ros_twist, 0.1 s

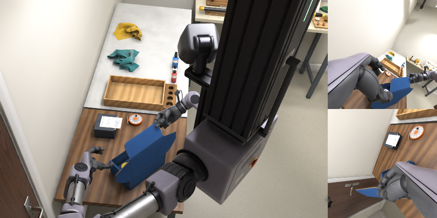R 408 -120 291, -16 99 -4, 71 9 -70, 0, tips 15 38 124, 21 50 124, 5 52 125, -12 43 56, -28 40 51. L 380 217 412, -16 -85 -50, -98 19 0, 61, tips 15 -8 124, 24 -85 126, 5 -84 125, -11 -40 66, -27 -37 60. Base. Camera -256 712 1562, 41 -54 -73, -76 -65 6

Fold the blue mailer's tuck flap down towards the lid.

right_twist: {linear: {x: 0.056, y: -0.005, z: -0.049}, angular: {x: 0.12, y: 0.74, z: 0.12}}
right_gripper: {position: 0.000}
right_thumb: {thumb_x: 0.000, thumb_y: 0.000, thumb_z: 0.000}
right_index: {index_x: 0.000, index_y: 0.000, index_z: 0.000}
right_middle: {middle_x: 0.000, middle_y: 0.000, middle_z: 0.000}
right_ring: {ring_x: 0.000, ring_y: 0.000, ring_z: 0.000}
right_little: {little_x: 0.000, little_y: 0.000, little_z: 0.000}
left_twist: {linear: {x: 0.000, y: 0.000, z: 0.000}, angular: {x: 0.00, y: 0.00, z: 0.00}}
left_gripper: {position: 0.062}
left_thumb: {thumb_x: 0.000, thumb_y: 0.000, thumb_z: 0.000}
left_index: {index_x: 0.000, index_y: 0.000, index_z: 0.000}
left_middle: {middle_x: 0.000, middle_y: 0.000, middle_z: 0.000}
left_ring: {ring_x: 0.000, ring_y: 0.000, ring_z: 0.000}
left_little: {little_x: 0.000, little_y: 0.000, little_z: 0.000}
cmd_vel: {linear: {x: 0.000, y: 0.000}, angular: {z: 0.00}}
